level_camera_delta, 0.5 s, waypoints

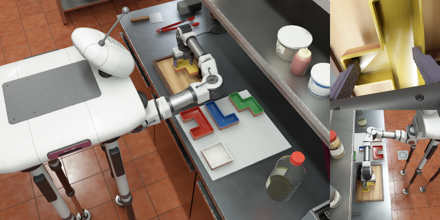R 89 1278 1297, 0 100 0, 93 0 38, 82. Base. Camera 1352, -1 79 61, 100 1 0

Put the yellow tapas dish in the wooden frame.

R501518499501500499506 B500500500
